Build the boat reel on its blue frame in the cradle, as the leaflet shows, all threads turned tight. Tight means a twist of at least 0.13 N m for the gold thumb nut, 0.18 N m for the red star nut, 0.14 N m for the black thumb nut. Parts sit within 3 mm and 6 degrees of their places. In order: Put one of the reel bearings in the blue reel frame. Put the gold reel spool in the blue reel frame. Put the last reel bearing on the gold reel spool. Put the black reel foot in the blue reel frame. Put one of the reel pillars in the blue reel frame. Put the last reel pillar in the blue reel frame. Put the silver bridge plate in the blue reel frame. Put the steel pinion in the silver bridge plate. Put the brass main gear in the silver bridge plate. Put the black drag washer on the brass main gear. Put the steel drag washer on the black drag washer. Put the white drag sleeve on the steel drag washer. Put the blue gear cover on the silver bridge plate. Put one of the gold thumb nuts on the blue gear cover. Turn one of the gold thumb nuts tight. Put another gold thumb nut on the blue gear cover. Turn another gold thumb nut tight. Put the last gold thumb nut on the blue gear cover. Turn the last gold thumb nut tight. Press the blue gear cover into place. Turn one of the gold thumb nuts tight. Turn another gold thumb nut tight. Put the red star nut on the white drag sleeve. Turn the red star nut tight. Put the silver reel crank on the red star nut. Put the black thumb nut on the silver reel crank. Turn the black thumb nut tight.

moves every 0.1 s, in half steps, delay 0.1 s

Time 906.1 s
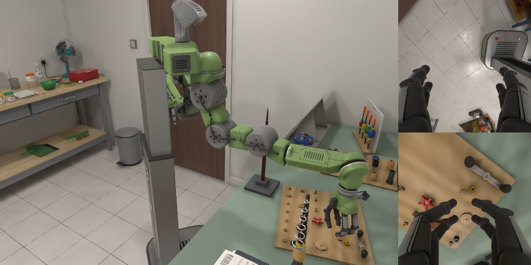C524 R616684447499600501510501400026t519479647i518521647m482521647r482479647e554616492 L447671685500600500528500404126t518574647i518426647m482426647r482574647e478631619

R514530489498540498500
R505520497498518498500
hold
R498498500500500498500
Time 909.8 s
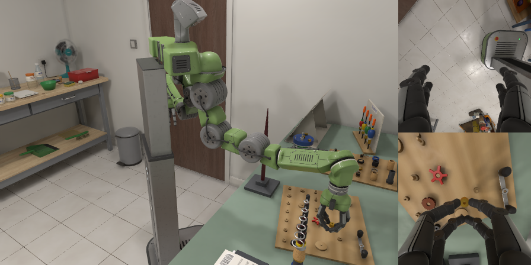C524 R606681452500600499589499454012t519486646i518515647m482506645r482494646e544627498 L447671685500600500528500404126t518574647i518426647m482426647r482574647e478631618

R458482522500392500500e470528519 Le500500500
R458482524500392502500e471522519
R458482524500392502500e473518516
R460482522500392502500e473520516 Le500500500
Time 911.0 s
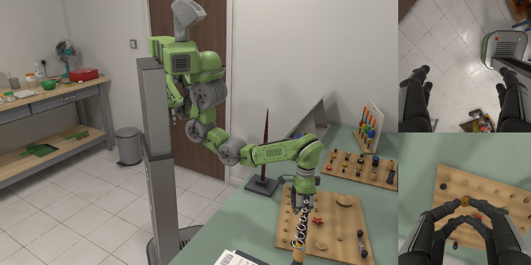C524 R584673464501600500499500600012t519486646i518515647m482506645r482494646e527636509 L447671685500600500528500404126t518574647i518426647m482426647r482574647e478630618

R496504501
hold
hold
hold
hold
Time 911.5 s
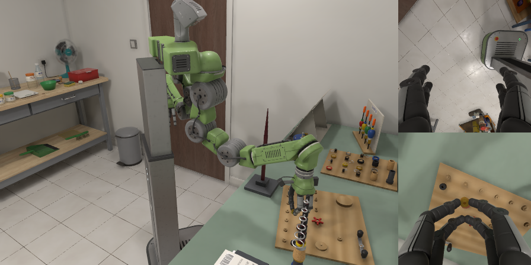C524 R584674464500600500493500600012t519486646i518515647m482506645r482494646e527637509 L447671685500600500528500404126t518574647i518426647m482426647r482574647e478630618

hold
R500500500
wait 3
B499502500
B498508499
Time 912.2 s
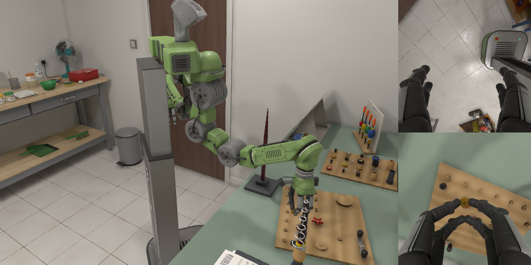C524 R584674464500600500493500600012t519486646i518515647m482506645r482494646e527637509 L447671685500600500528500404126t518574647i518426647m482426647r482574647e478630618

B496517497
B494526495
B491535494
B489543493
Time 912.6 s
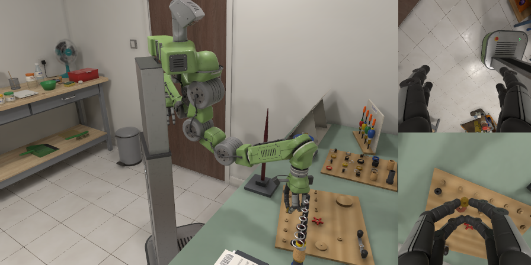C524 R579675470500600500494500600012t519486646i518515647m482506645r482494646e523637514 L444671691500600500527500404126t518574647i518426647m482426647r482574647e475630624

B487550492
B486555491
B485561490
B484565490
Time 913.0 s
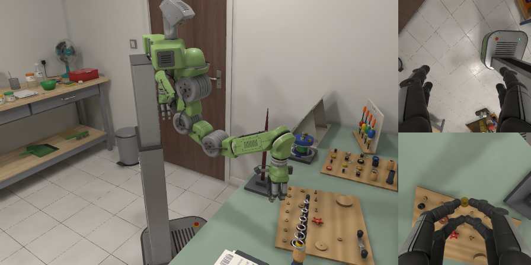C524 R565674487500600500497500600012t519486646i518515647m482506645r482494646e512637531 L436671711500600500525500403126t518574647i518426647m482426647r482574647e466630642

B483567489
B483569489
B483570488
B483569489
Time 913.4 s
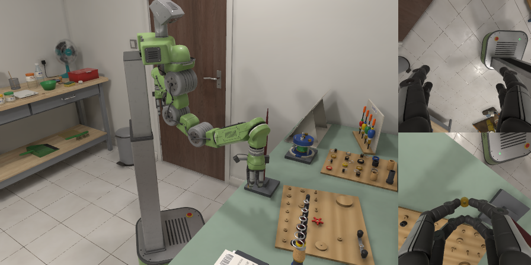C524 R548674509500600500500500600012t519486646i518515647m482506645r482494646e496637554 L426671738500600500522500402126t518574647i518426647m482426647r482574647e454630666

B483567489
B484564490
B486559490
B487553491
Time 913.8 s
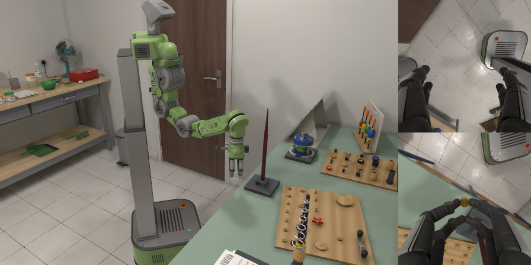C524 R532674532500600500503500600012t519486646i518515647m482506645r482494646e481637579 L417671764500600500519500402126t518574647i518426647m482426647r482574647e443630692

Rt500509497i500484493 B488547492
B490540494
B492532495
B494524496
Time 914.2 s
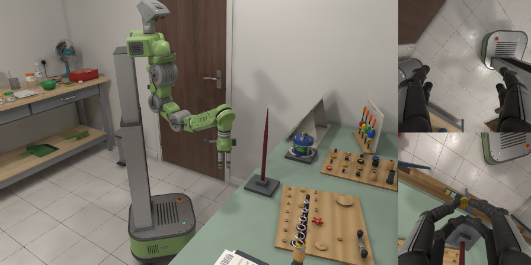C524 R520674549500600500505500600012t519485647i518514647m482506645r482494646e470637600 L411671784500600500516500401126t518574647i518426647m482426647r482574647e434630714

B496514497
B500506500
B508501509
B520500523
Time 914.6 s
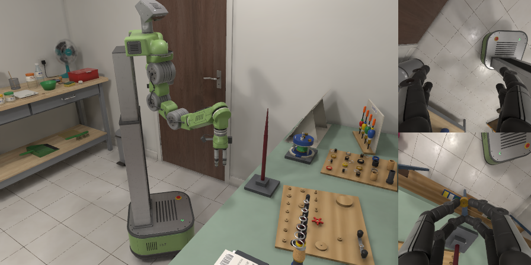C524 R518674552500600500506500600012t519485647i518514647m482506645r482494646e468637603 L409671787500600500516500401126t518574647i518426647m482426647r482574647e433630717

B534501538
B545502550
B552503558
B555504562
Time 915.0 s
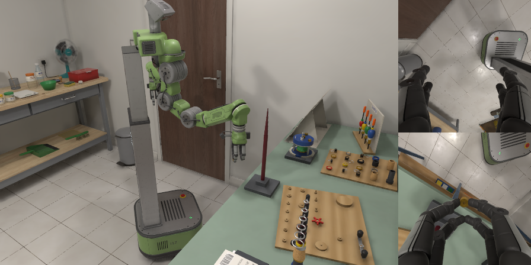C524 R546674566500600500494500600012t519485647i518514647m482506645r482494646e486637610 L410671788500600500527500404126t518574647i518426647m482426647r482574647e440630721

B554504561
B549503555
B539502545
B527501531
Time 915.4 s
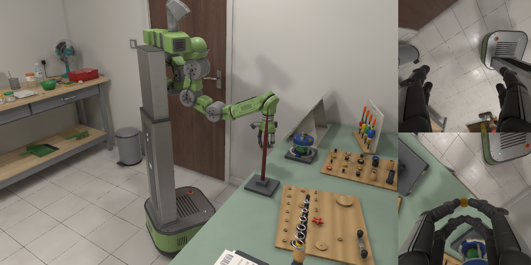C524 R584675595499600500477500597012t519485647i518514647m482506645r482494646e517637628 L413671791500600500543500410126t518574647i518426647m482426647r482574647e452630729

B514501516
hold
hold
Rt500511496i500486495
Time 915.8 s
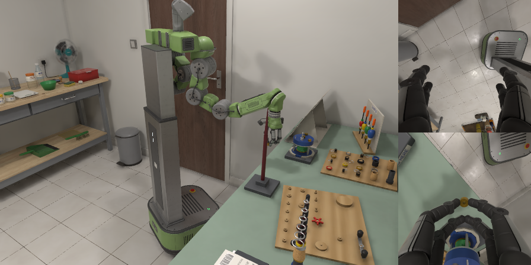C524 R590674603500600500473500596012t519485647i518514647m482506645r482494646e526637636 L411671791500600500547500412126t518574647i518426647m482426647r482574647e456630733

hold
hold
hold
hold
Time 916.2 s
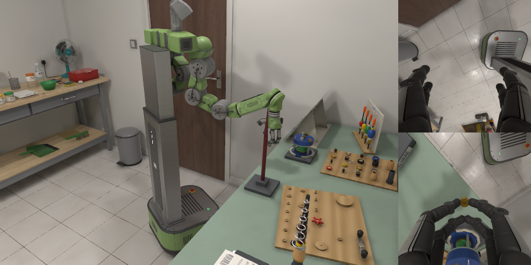C524 R591674603500600500473500596012t519486647i518514647m482506645r482494646e526637636 L412671791500600500547500412126t518574647i518426647m482426647r482574647e456630732

hold
hold
R502484500500514500500
R508472504500532500500
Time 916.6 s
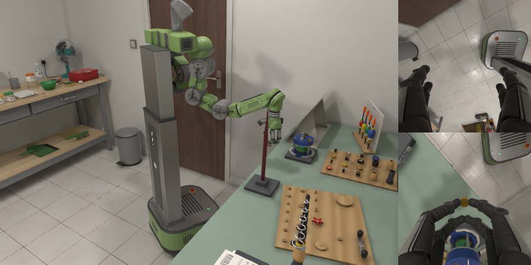C524 R591673603500600500477500597012t519486647i518515647m482506645r482494646e526636636 L412671791500600500547500412126t518574647i518426647m482426647r482574647e456630733

R520470508500558500500
R526478509500582500500
R532482509500600500500
R534486509500608498500
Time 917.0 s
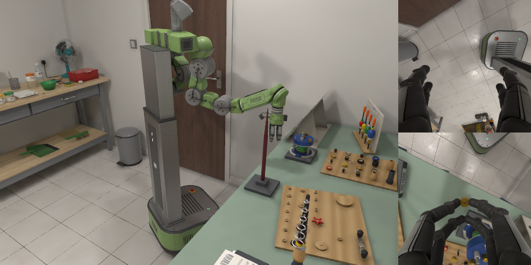C524 R595669604500600500521500598012t519486647i518515647m482506645r482494646e529631635 L412671791500600500547500412126t518574647i518426647m482426647r482574647e456630733

R536486509500612498500
R534486509500612500500
R534486509500612500500
R534488511500612498500e524474498
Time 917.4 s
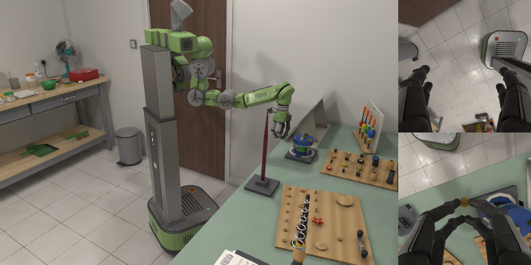C524 R603666606499600500585501553012t519486647i518515647m482506645r482494646e533623635 L412671791500600500547500412126t518574647i518426647m482426647r482574647e456630733

R534486511500612498500e524480498
R534486511500612498500
R534486511500612498500
R532488509500612500500e528482497
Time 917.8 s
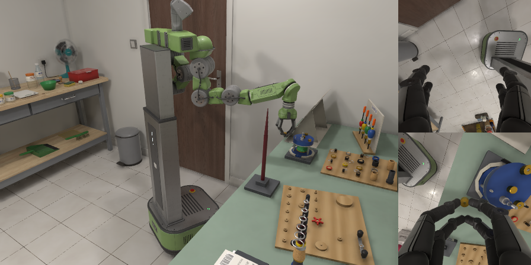C524 R611664609500600500597500476012t519486647i518515647m482506645r482494646e539617634 L412671791500600500547500412126t518574647i518426647m482426647r482574647e456630732

R532488509500606498500e528490497
R530492509500596498500e526492497
R522502508500572498500e518498500
R512514504500548500500e512506500
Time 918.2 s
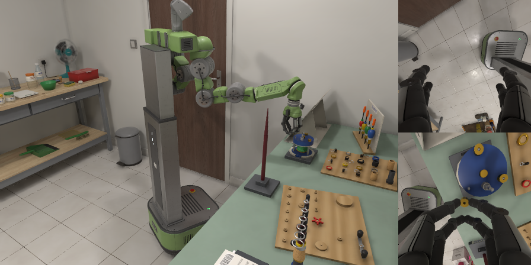C524 R618662611500600500556500417012t519486647i518515647m482506645r482494646e545613634 L412671791500600500547500412126t518574647i518426647m482426647r482574647e456630733

R504516502500524500500
R500510502
R496506500500500498500
hold
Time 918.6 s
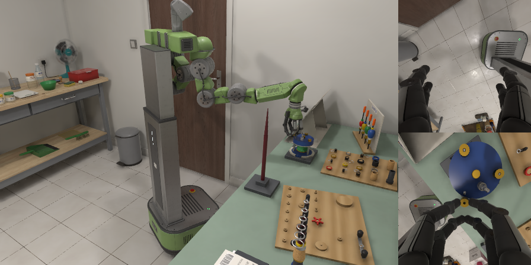C524 R619666611500600500543500410012t519486647i518515647m482506645r482494646e546614634 L412671791500600500547500412126t518574647i518426647m482426647r482574647e456630733

hold
hold
R506500504
R512502508
R512504508
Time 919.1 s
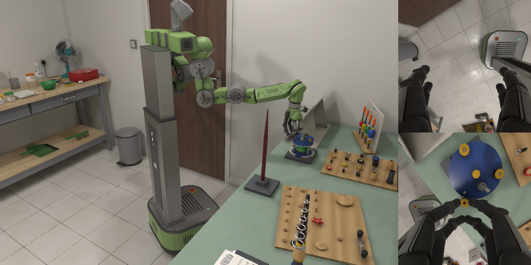C524 R620666612500600500543500410012t519486647i518515647m482506645r482494646e547614634 L412671791500600500547500412126t518574647i518426647m482426647r482574647e456631733

R508504506
R504508502
R500514500
R496516500
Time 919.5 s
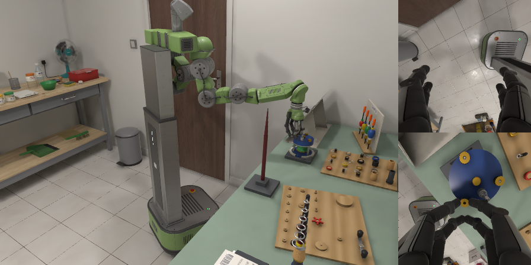C524 R622667612500600500543500410012t519486647i518515647m482506645r482494646e548615634 L412671791500600500547500412126t518574647i518426647m482426647r482574647e456630733

R496510500
R498504500
hold
hold
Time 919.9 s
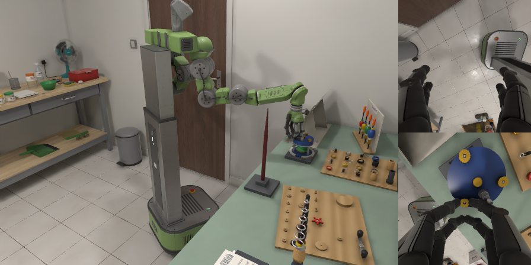C524 R622670612500600500543500410012t519486647i518515647m482506645r482494646e548616634 L412671791500600500547500412126t518574647i518426647m482426647r482574647e456630733

R496500506500536500500
R494500510500574500500e496494506
R496500514500590500500e498498506
R498500514500590500500e500498506
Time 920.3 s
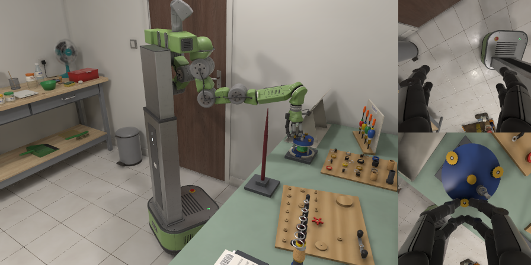C524 R621670614501600500512500401012t519486647i518515647m482506645r482494646e547615635 L412671791500600500547500412126t518574647i518426647m482426647r482574647e456630733

R500500514500592500500e502500504
R502500512502586500500t500507497i500488496m500492497r500508497e504500504
R500500508502554500500t500503499i500496499m500497499r500503499e504500502
R498500504500520500500t500499500i500501500m500501500r500499500
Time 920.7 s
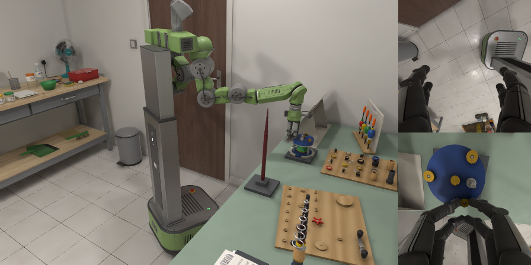C524 R622670617500600500450500413013t518486647i518515647m482506646r482494646e548615636 L412671791500600500547500412126t518574647i518426647m482426647r482574647e456630733

Rt500499500i500501500m500501500r500499500
R498500500t500498500i500502500m500502500r500498500
Rt500498500i500502500m500502500r500498500
Rt500495500i500505500m500507500r500493500
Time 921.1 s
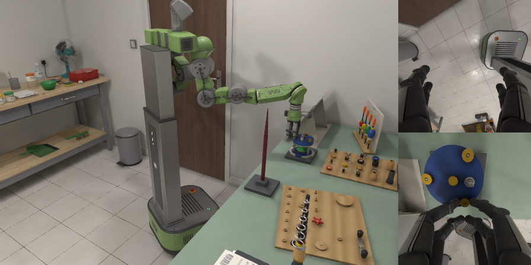C524 R622670617500600500449500414017t518484647i518517648m482508646r482492646e547615636 L412671791500600500547500412126t518574647i518426647m482426647r482574647e456630733

Rt500497499i500503499m500509500r500491500
Rt500499499i500501499
Ri500498499r500495500
Rm500503501
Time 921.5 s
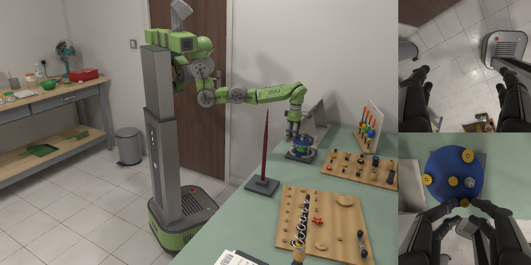C524 R622670617500600500449500414022t518481646i518520647m482516646r482484646e548615636 L412671791500600500547500412126t518574647i518426647m482426647r482574647e456630733

hold
hold
R498482500
R498466500500498500500
R498460500500488500500
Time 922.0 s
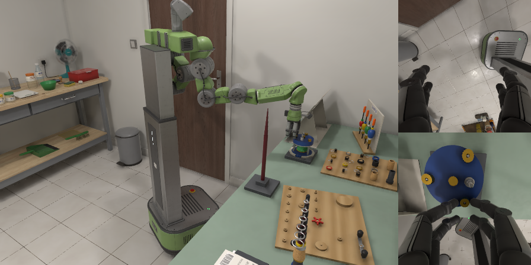C524 R622668617500600500449500414021t518481646i518518647m482518647r482483646e548613636 L412671791500600500547500412126t518574647i518426647m482426647r482574647e456630733

R496468500500472500500
R496474498500442500500
R498484496500416500500
R498488496500400500500e508516496 Le500498500
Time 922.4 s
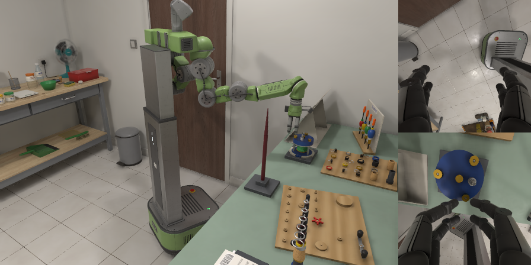C524 R622663617500600500469500405021t518481646i518518647m482518647r482483646e548612636 L412671791500600500547500412126t518574647i518426647m482426647r482574647e456630733

R498492496500394500500e508520496
R498492496500392500500e508520496 Le500500500
R498492496500390500500
R496492496500388500500
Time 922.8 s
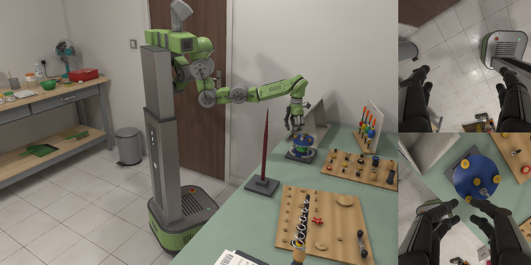C524 R622661616500600500542500409021t518481646i518518647m482518647r482483646e549615635 L412671791500600500547500412126t518574647i518426647m482426647r482574647e456630733

R496494496500390500500
R498494496500390500500
R498496496500390500500e502502498
R498498496500390500500
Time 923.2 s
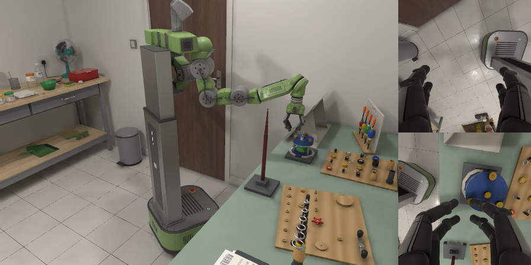C524 R622660615500600500597500476021t518481646i518518647m482518647r482483646e551618634 L412671791500600500547500412126t518574647i518426647m482426647r482574647e456630732

R496498496500390500500e502500498
R496500496500388500500e500500498
R496500496500390498500e500498498
R498500496500390498500e500500498
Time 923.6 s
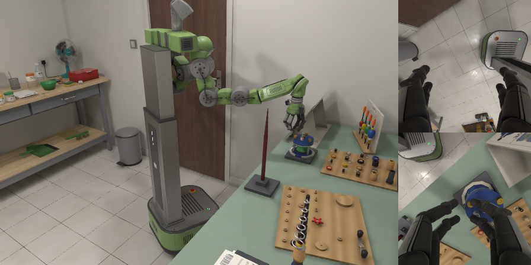C524 R622660614500600500590500544021t518481646i518518647m482518647r482483646e551618634 L412671791500600500547500412126t518574647i518426647m482426647r482574647e456630732

R498498496500390500500
R498500496498390500500e504502498
R498500496500390500500e500500500
R496502496500394500500
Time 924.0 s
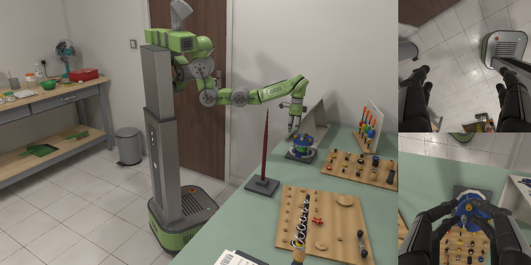C524 R622660613500600500532500595021t518481646i518518647m482518647r482483646e551619634 L412671791500600500547500412126t518574647i518426647m482426647r482574647e456630732

R496504496500404498500e498506498 Le500502500
R498512498500428498500
R498520498500454500500
R498538500500478500500
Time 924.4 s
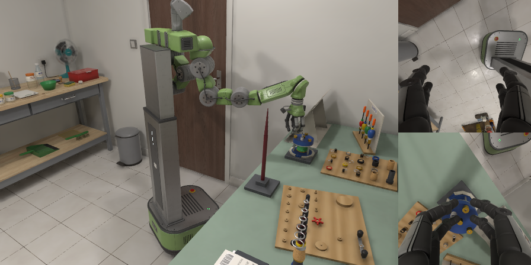C524 R622662612500600500467500594021t518481646i518518647m482518647r482483646e551620633 L412671791500600500547500412126t518574647i518426647m482426647r482574647e456630732

R498546500
R496534500
hold
hold
